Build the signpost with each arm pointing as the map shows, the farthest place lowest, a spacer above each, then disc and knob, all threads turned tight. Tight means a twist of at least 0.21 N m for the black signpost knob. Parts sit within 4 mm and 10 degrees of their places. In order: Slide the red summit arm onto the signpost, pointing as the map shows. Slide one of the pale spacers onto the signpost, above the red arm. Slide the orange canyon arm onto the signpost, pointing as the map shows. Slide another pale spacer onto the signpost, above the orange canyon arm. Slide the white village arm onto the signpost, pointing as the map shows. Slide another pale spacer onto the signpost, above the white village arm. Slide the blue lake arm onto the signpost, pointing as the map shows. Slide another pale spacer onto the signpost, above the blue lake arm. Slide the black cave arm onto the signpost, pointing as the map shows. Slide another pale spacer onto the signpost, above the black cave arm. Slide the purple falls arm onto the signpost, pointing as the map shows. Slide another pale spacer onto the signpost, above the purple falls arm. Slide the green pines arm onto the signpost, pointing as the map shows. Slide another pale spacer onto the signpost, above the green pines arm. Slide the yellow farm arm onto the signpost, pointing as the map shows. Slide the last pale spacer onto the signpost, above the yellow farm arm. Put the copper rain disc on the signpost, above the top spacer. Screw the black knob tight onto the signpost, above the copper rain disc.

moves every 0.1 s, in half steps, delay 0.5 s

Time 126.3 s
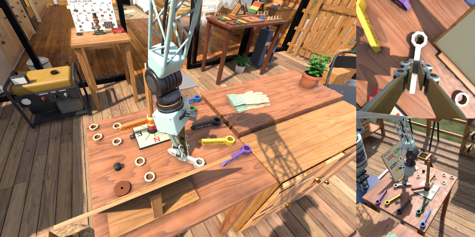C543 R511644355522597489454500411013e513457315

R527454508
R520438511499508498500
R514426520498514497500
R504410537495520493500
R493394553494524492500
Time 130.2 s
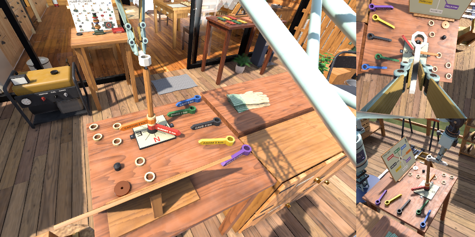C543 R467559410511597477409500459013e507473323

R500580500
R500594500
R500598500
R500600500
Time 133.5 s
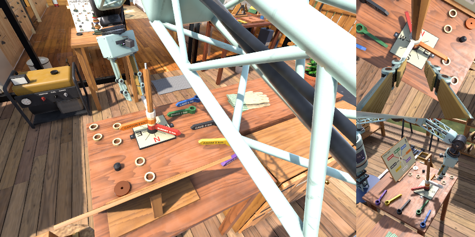C543 R451608406524595482441499419051e488495324

R448562488504434485500
R465552495505446487503
R482540503506464491500
R492528503505478497500
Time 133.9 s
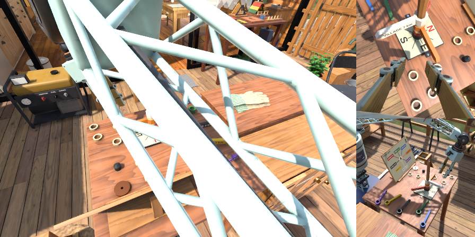C543 R432621398542591499498500400056e467505313

R500514503503488498500
hold
R498500501501500502500
hold
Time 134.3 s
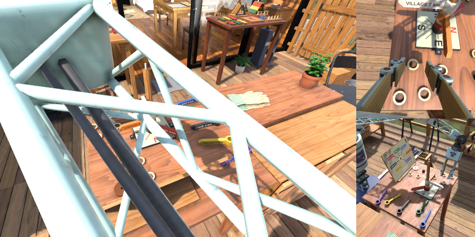C543 R424632397549586517535499406057e458509306

hold
hold
hold
hold
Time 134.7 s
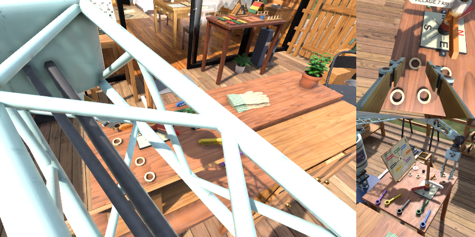C543 R424635397549584522542500409059e456508304

R503500500
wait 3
R507512503
R515524507
R519534509
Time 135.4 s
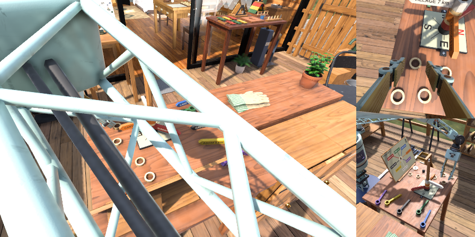C543 R424635397548585522542500409059e456508304

R519534509
R515528507
R511520505500500500460
R506510501500500500460
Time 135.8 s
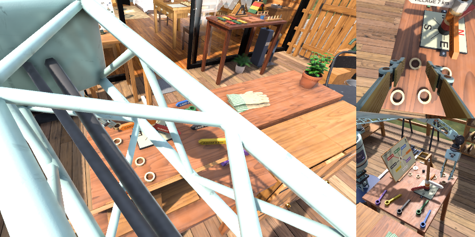C543 R425636397548585522542500409059e456509305

R503504500501500502460
R500500500501500502460
R500498500500500500460
R500500500500500500490
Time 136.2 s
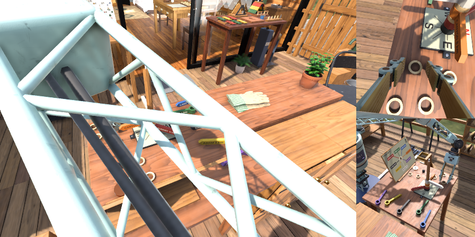C543 R429643399549585522541500409059e457512307

R500500500500500500490
R500500500500500500490
hold
hold
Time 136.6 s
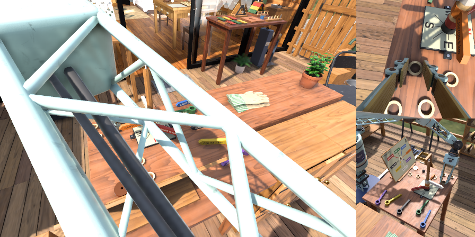C543 R429644399548585522541501409039e458511307

hold
R500480500
R500458500
R500438500498502501500
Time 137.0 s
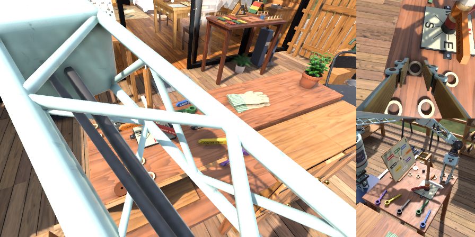C543 R429644399548585522541500409039e458511307

R503428500498506501500
R513406498497512500500
R522384497497516500500
R534374493497520500500
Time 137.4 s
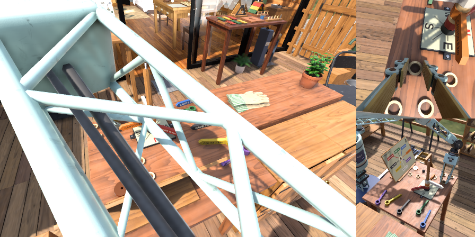C543 R429640399548585523542501409039e458508306

R543372492497520500500
R550372492497520500500
R555372491497520500500
R558376491498520497500
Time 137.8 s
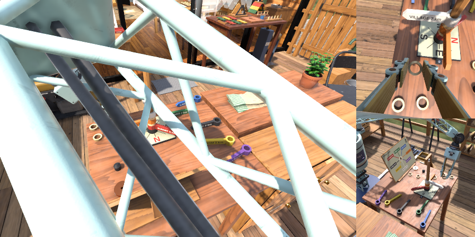C543 R431623399548585520537501407039e461499305

R558376491498520497500
R558376491498518497500
R561376494498518497500
R564382494498520497500
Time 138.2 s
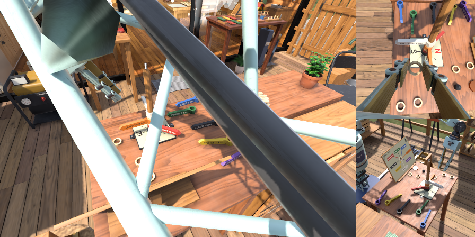C543 R442592397549586512522502403039e472476303

R569394493497522495500
R571424497497520495500
R566458500498518494500
R553492502497516492500
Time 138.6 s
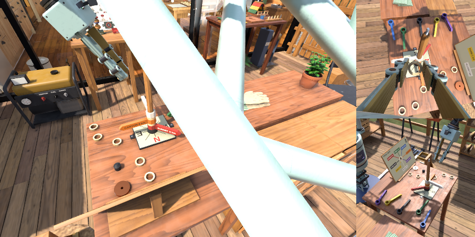C543 R454565395550587506510502400039e482461300

R536512502498512494500
R518516502
R507506500
hold
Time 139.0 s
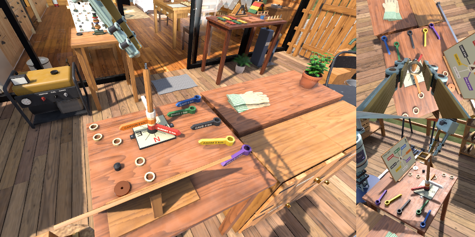C543 R469548394550586498495501400039e492452300

hold
R502518499
R503538500
R501550502
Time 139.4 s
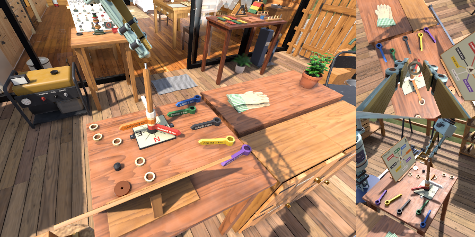C543 R473550394552585495490500400039e493454302

R500552500
R500544500
R500534500
R500528500
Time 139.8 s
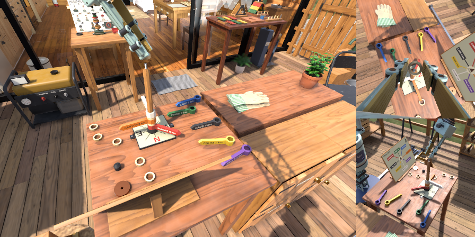C543 R474554394553585495490500400039e493454302

R500532500
R498548501
R500566500
R500584500
